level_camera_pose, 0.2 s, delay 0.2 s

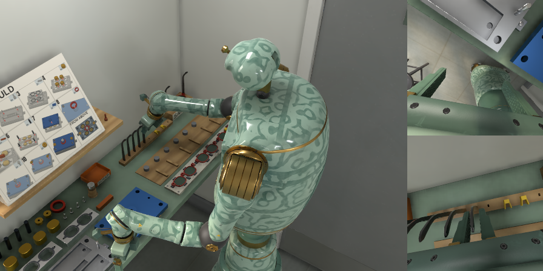R -231 1398 1617, -35 91 23, 56 0 83, 17. L -239 1411 968, 0 100 0, 26 0 97, 110. Base. Camera 2321, 1 66 75, 100 -1 0
R442849654465591523556500583017 L440853492500600500526500597110 B500500500

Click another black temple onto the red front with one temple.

R437851658465591524556500583017
